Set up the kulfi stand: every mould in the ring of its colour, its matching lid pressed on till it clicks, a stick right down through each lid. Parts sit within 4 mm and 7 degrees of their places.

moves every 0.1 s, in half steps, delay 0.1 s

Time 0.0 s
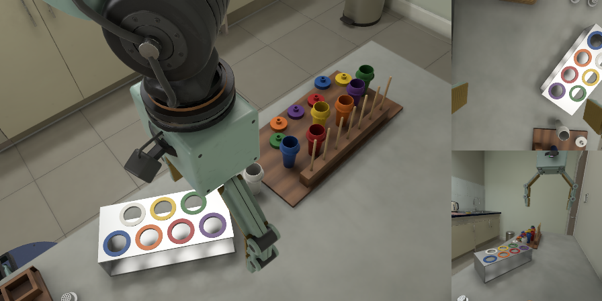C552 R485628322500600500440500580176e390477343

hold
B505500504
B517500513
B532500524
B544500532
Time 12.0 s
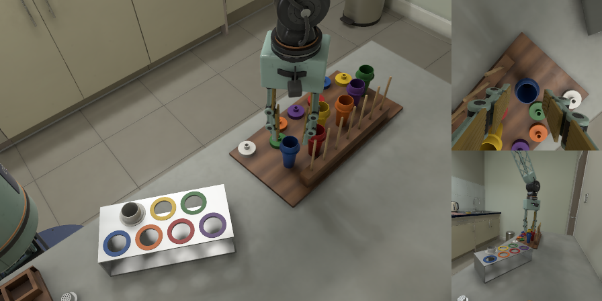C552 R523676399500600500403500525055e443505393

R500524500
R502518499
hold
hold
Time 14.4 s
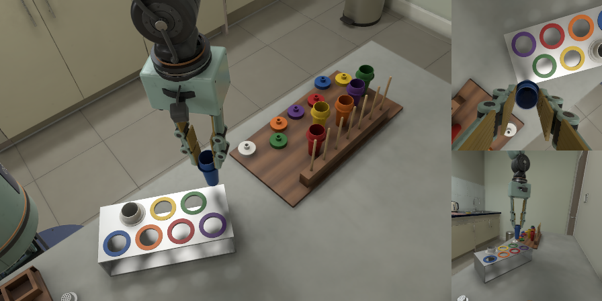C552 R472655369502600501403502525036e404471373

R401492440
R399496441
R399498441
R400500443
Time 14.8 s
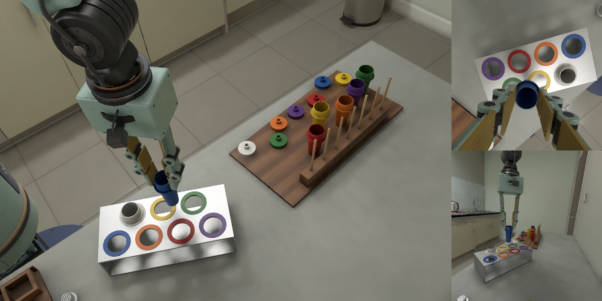C552 R450654357502600501403502525036e392464366

R402502442
R407506444
R429516459
R457524476
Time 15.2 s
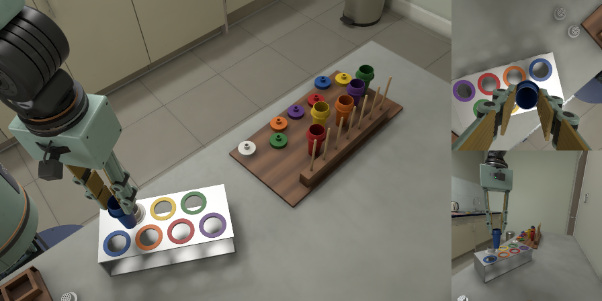C552 R430654345502600501403502525036e384461359

R481520490
R494508497
hold
hold
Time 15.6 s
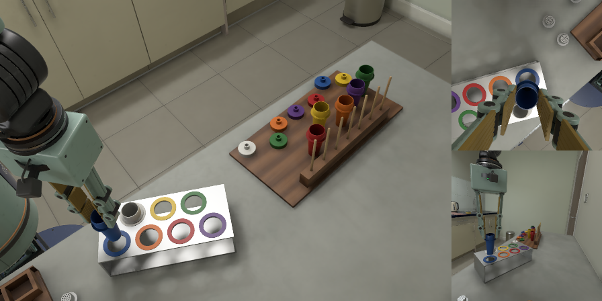C552 R427657343501600500403501525036e386463357

hold
hold
R497516495
R497534490
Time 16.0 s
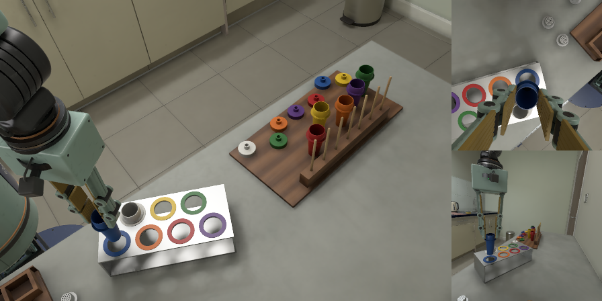C552 R427657343500600500403500525036e387463357

R500552491
R498560496
R499564498
R500560500
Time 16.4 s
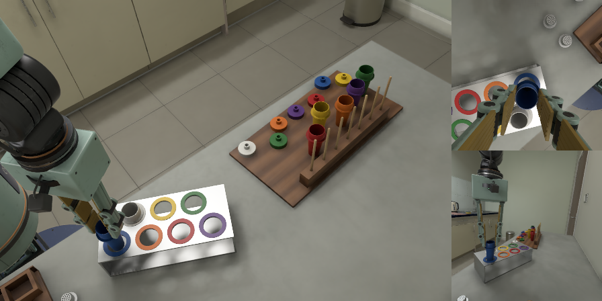C552 R426669341500600500403500525036e400471351

R498546501
R498532501
R500520500
R500514500
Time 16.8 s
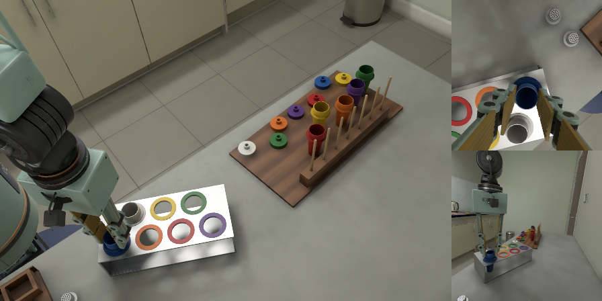C552 R426678342500600500403500525036e408478348

R500506500
hold
hold
R500500500500500500513
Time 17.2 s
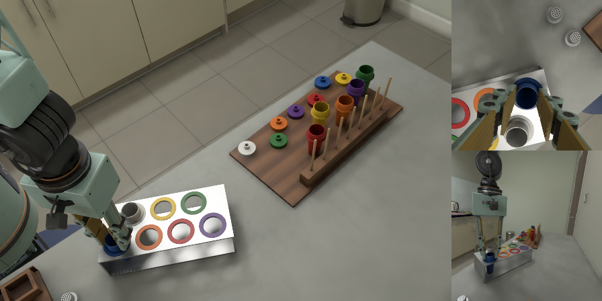C552 R426679341500600500403500525036e409478348

hold
hold
hold
R500498500
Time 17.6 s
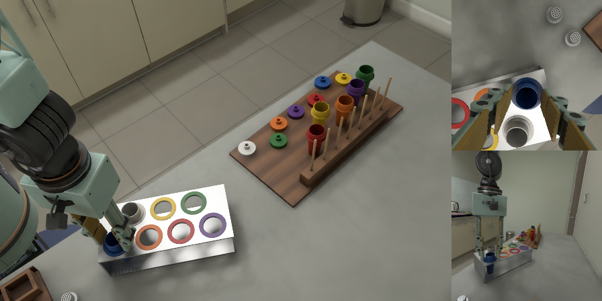C552 R426679342500600500403500525050e409478348

R500480500
R504460503
R528454517500496500500
R557464533501492502500
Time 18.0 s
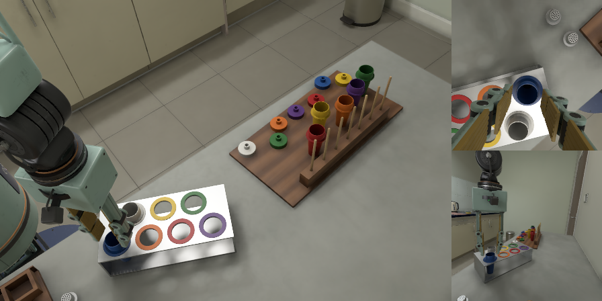C552 R428673343501600500403501524050e403473352

R583476548501490502500
R593482554500488500506
R597488556500486500500
R596492559502486499500
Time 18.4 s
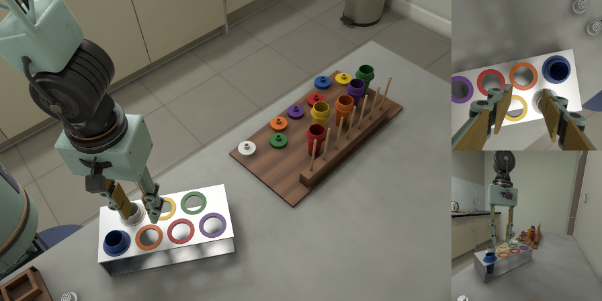C552 R447668353499600499401499516056e407473363

R596494559503486496500
R598496558503486496500
R598498558503488496500
R600500557503488496500
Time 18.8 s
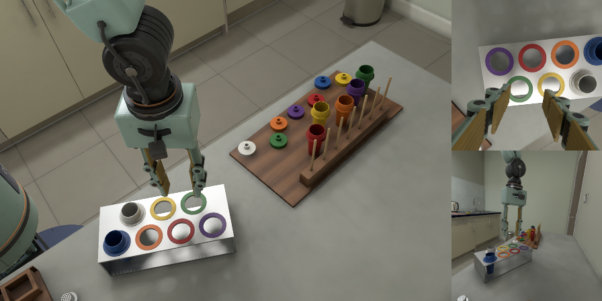C552 R468667366498600498400498507056e414478372

R597500556503486496500
R598502558504486495500
R598502558504486495500
R597502556503488496500
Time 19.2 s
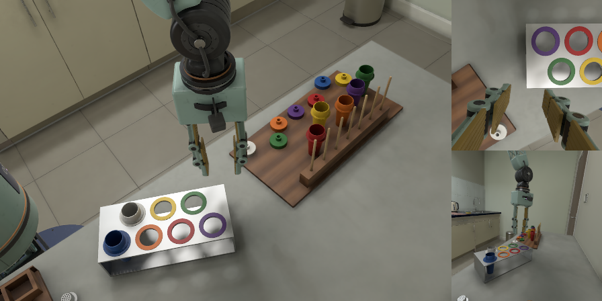C552 R488667378498600499400498497056e423484380

R597502556503488496500
R599502555503486496500
R597502556503486496500
R598504558502488495500
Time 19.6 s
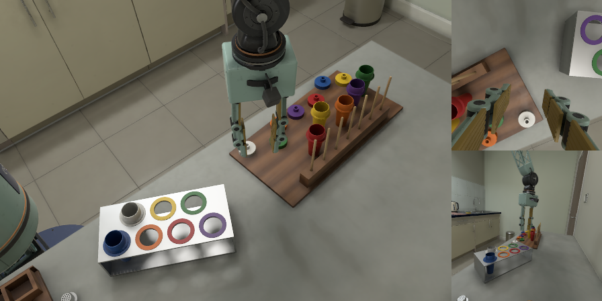C552 R509667389498600499401498487056e433493387

R598504558502488495500
R597502556503486496500
R596506554503486496500
R591512550502488495500
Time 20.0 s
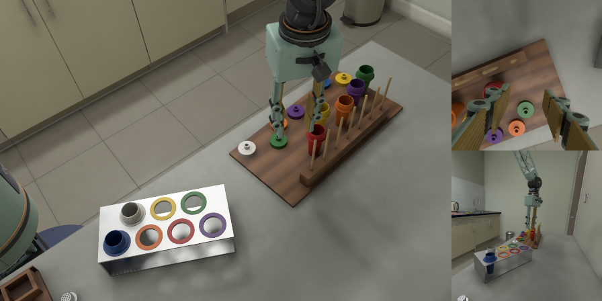C552 R527667400497600499402497479056e440502392

R566524537502492495500
R538532523502494495500
R516524507
R505510502
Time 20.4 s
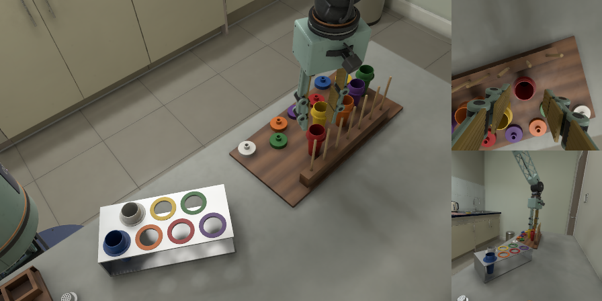C552 R539672407498600499404498473056e449513397

hold
hold
hold
hold
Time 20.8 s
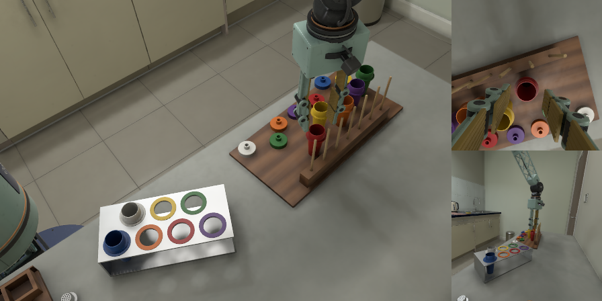C552 R539672407500600499404500473056e448512397

hold
R499500498
hold
hold
hold
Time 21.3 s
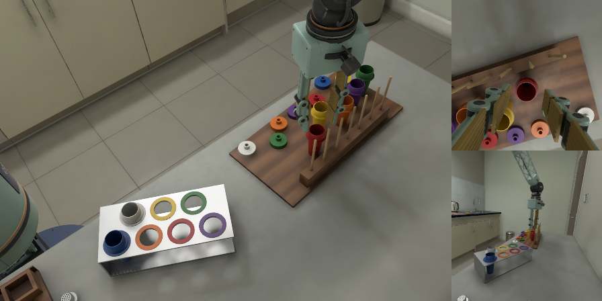C552 R539672407500600500404500473056e448512397

R500516500
R502530499
R502538499
R500534500
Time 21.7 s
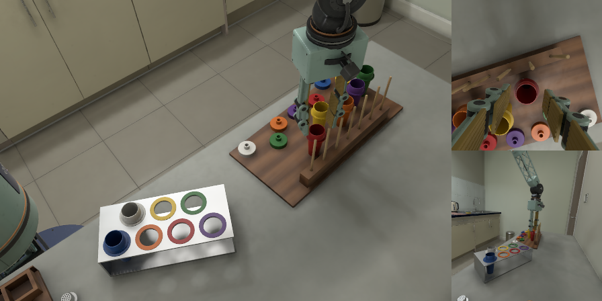C552 R539677407500600500404500473056e450515397

R500526500
R500518500
R500506500
hold
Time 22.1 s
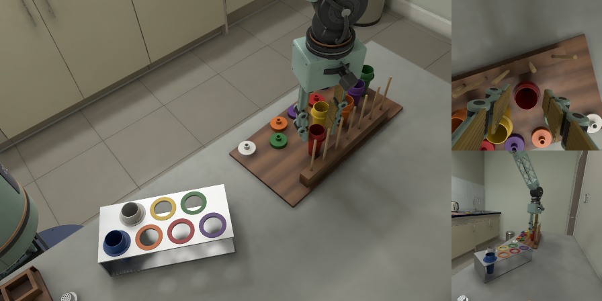C552 R539681407500600500404500473056e452518397

hold
R500500500502500499478
hold
hold
hold
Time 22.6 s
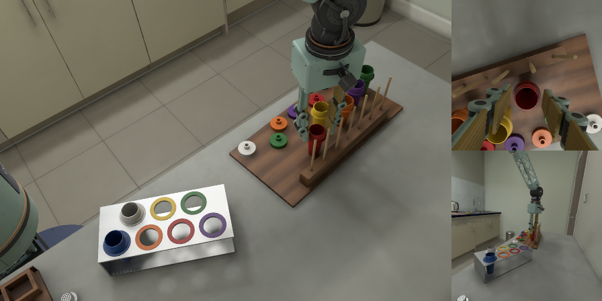C552 R539681407500600500404500473041e452517397

hold
hold
hold
hold
R494478497
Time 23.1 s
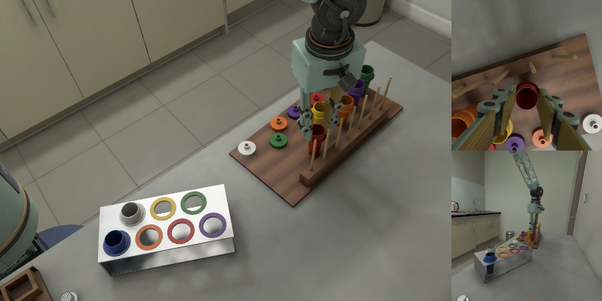C552 R539681407500600500404500473037e452517397

R485454490
R463434475
R443432458
R427436446
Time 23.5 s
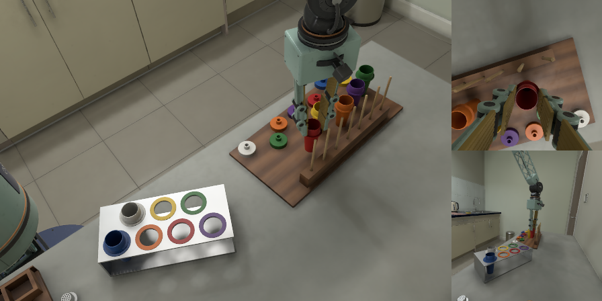C552 R534671403502600500404502473037e446510395

R420446441
R414462435
R412468435
R409474434
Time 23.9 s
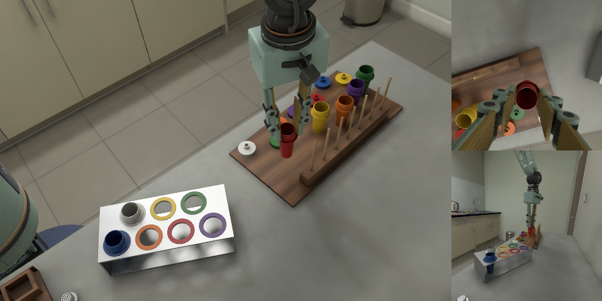C552 R514660388503600501404503473037e430490385

R409480434
R408488432
R408492432
R408496432
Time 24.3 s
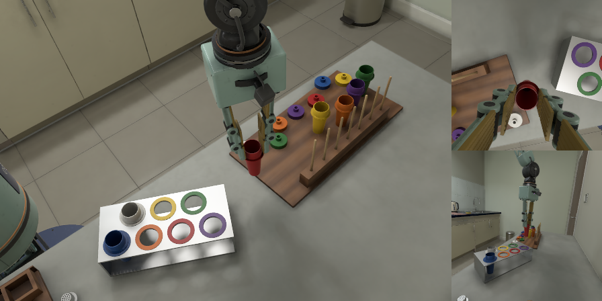C552 R495656374502600501404503473037e418480377

R407498430497500506500
R407500430
R408500432
R408502432
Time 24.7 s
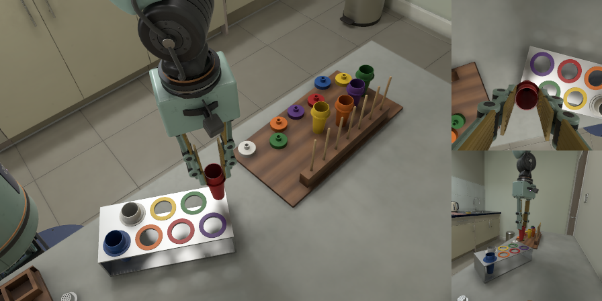C552 R475656360502600501404502473037e408474369

R412506435
R428508448
R453510464
R477506483
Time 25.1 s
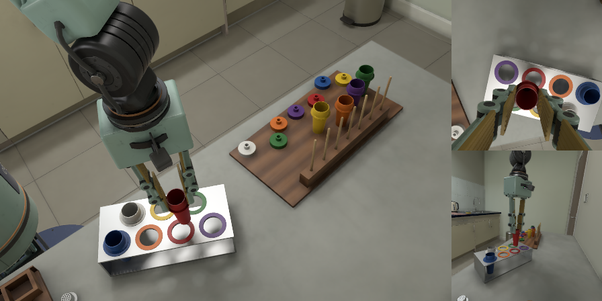C552 R460657349501600501404501474037e402470362

hold
hold
hold
R502518495
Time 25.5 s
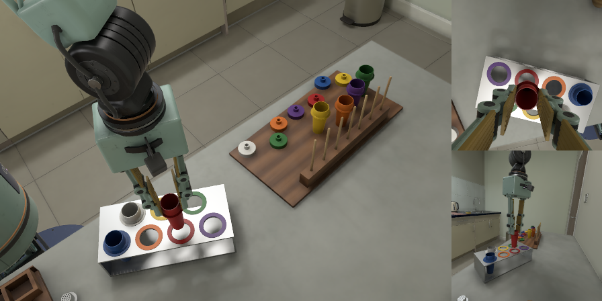C552 R459657348499600500404499473037e402471362

R502536492
R504554491
R502560495
R502562499
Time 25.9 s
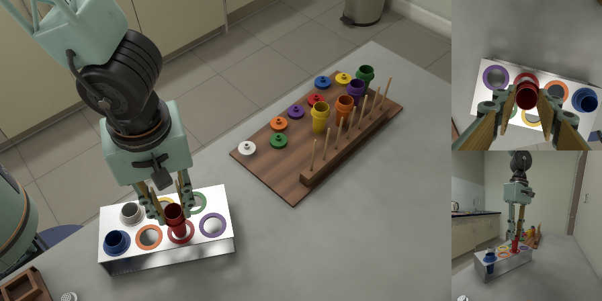C552 R460668346499600500404499473037e411477359

R498560501
R498546501
R500532500
R498520501
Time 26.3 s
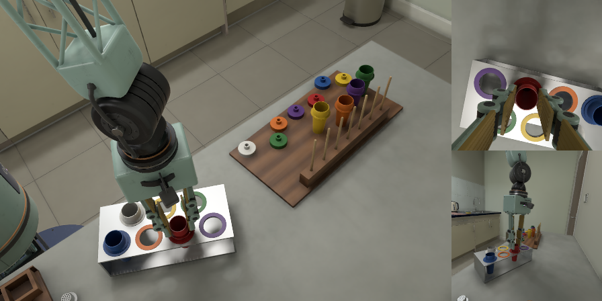C552 R460678347499600500404499473037e419483357

R500514500
R500508500
hold
hold
R500500500
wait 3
R500500500500500500513
hold
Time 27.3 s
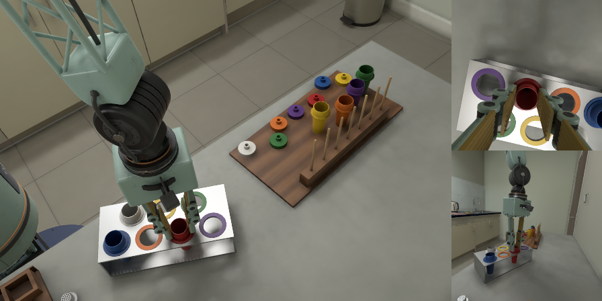C552 R460680347500600500404500473037e420484357

hold
hold
hold
hold
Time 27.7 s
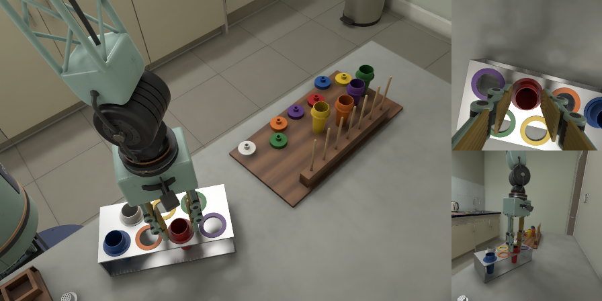C552 R460680347500600500404500473050e420484357

R500494500
R500476500
R508460507500502500500
R527456524500508500500
R550468545500514500500
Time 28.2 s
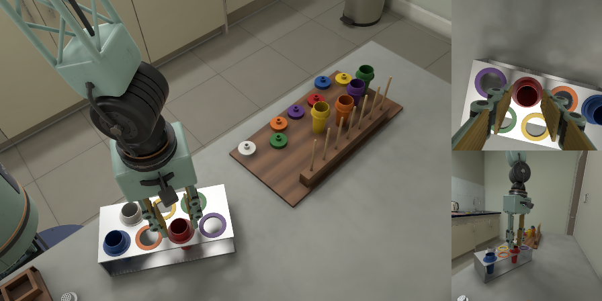C552 R461674348500600500403500475050e415480360

R567484564501518502500
R576494572501520502505
R580500575502520499500
R577502574501520497500
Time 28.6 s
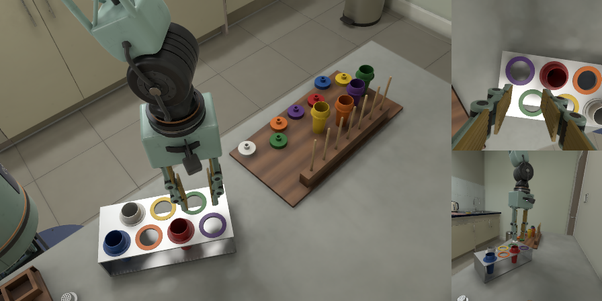C552 R476670361499600499401498488050e421483370

R579502573503522496500
R580502575503522496500
R580502575504520498500
R580500575503520496500
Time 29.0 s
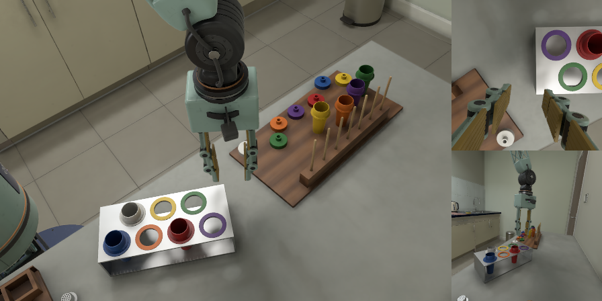C552 R492670377499600499400499504055e428489381

R579502573503520496500
R580502575503520496500
R580502575503522496500
R579502573503522496500
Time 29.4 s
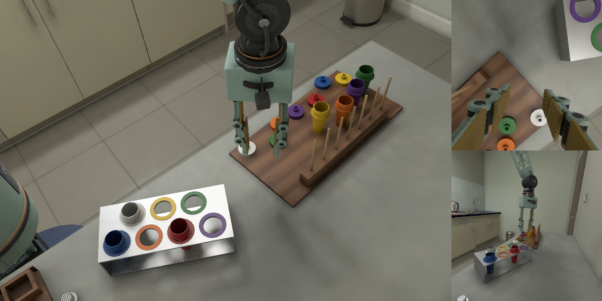C552 R509670393498600499402499519055e435496390

R579502573503520496500
R581502572503520496500
R580502575503520496500
R579502573503520496500
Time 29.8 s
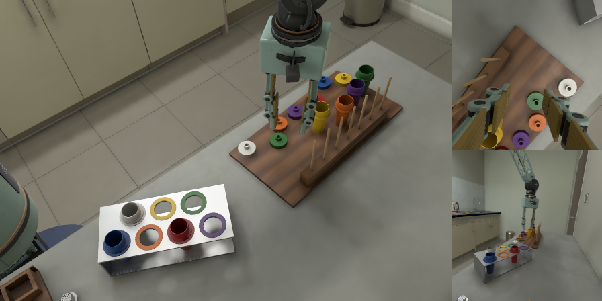C552 R526670408498600499406498534055e443506399

R579504573503520496500
R570506564503518496500
R552510549503514496500
R534510529502510495500
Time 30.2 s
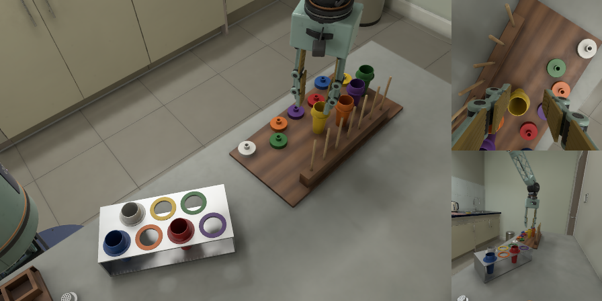C552 R540671421498600499411498546055e449515405

R516506512
hold
hold
hold
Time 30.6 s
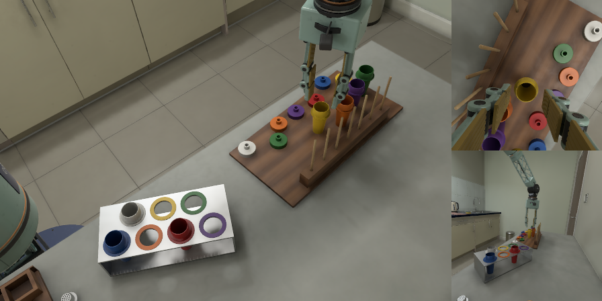C552 R544672425499600500413500550055e451518408

R500514500
R502528499
R502538499
R500534500
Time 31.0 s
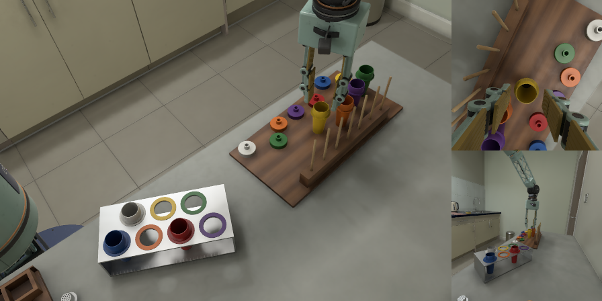C552 R545676425500600500413500550055e452521408

R500526500
R500516500
hold
R498502501
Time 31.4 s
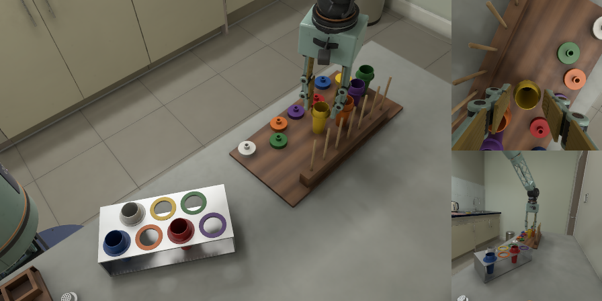C552 R545681425500600500413500550055e454523408

hold
R500500500500500500479
hold
hold
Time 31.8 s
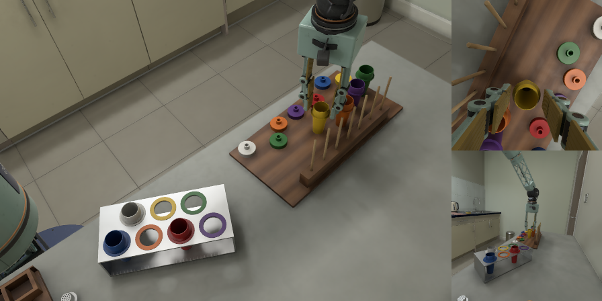C552 R544681425500600500413500550055e453523408

hold
hold
hold
hold
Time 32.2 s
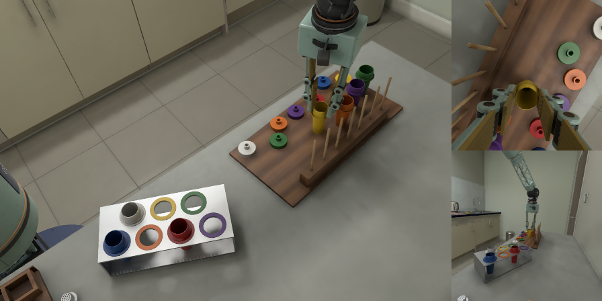C552 R544681425500600500413500550037e453523408

hold
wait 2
R501500502
hold
hold
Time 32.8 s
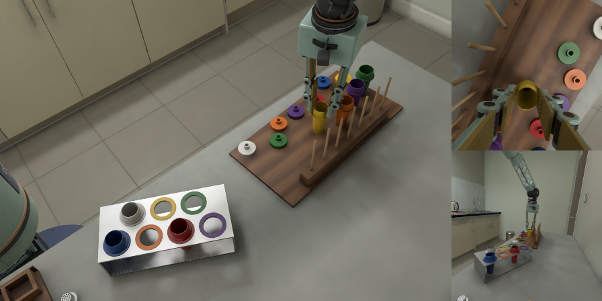C552 R545681425500600500413500550037e453523408

hold
R493480495
R482460487
R457440471
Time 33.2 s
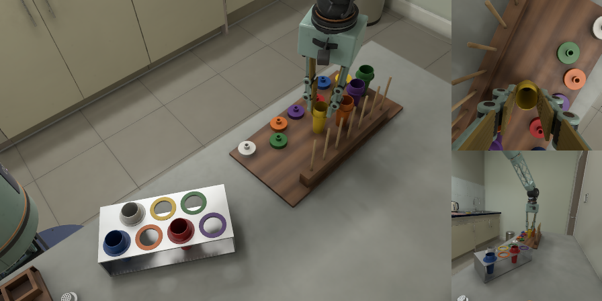C552 R544680425500600500413500550037e453522408

R435440456
R417446445
R412456439
R409468438
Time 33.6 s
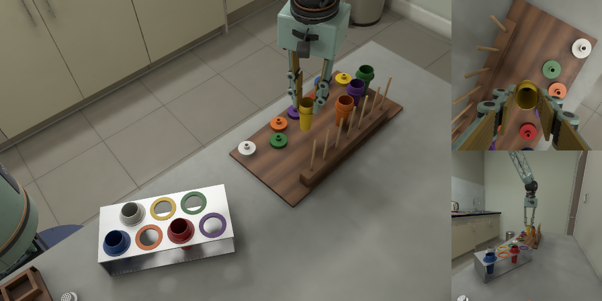C552 R529667415503600501413502550037e439501400

R407472439
R406476437
R405480436
R405484436
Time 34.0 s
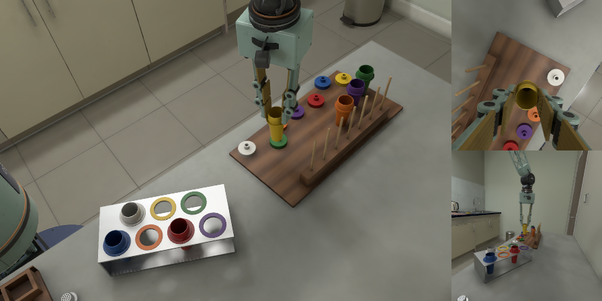C552 R510661402503600501413502550037e427488392

R405486436
R405490436
R405492436
R404494434
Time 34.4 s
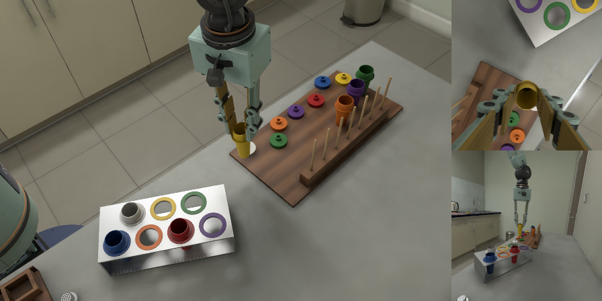C552 R489658389502600501413501550037e415478384

R404496434
R404500434
R404500437
R406500437
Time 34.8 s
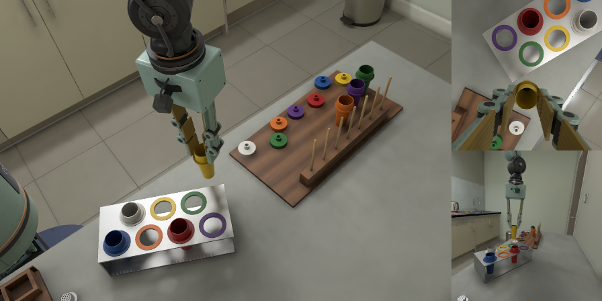C552 R469657375502600501413501550037e405471376

R412500439
R427502451
R449502466
R475502484
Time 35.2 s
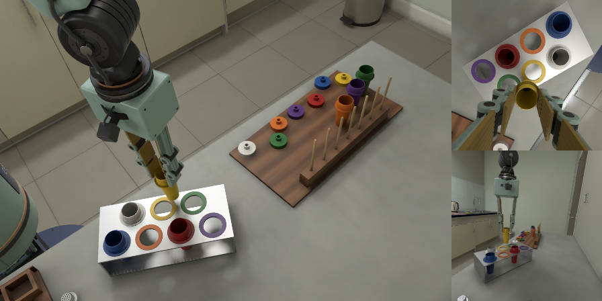C552 R452657364502600501413501550037e398467370

hold
hold
R502500499
hold
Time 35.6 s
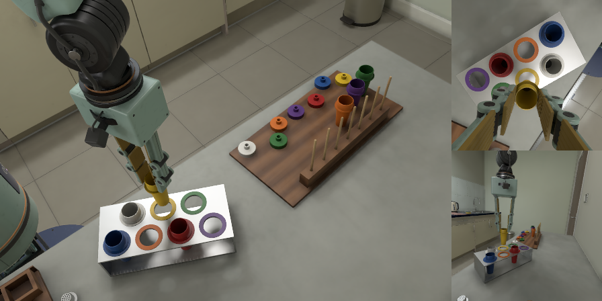C552 R450658362500600500413500550037e398467370

hold
R497516495
R494534489
R497552490
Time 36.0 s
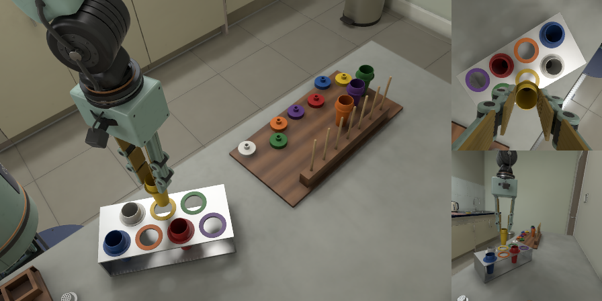C552 R449660362500600500413500550037e401469369

R497558495
R499564498
R500560500
R500546500
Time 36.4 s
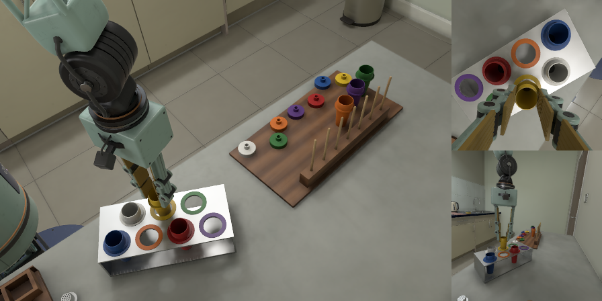C552 R449673360500600500413500550037e413477366

R500530500
R498520501
R500514500
R500508500
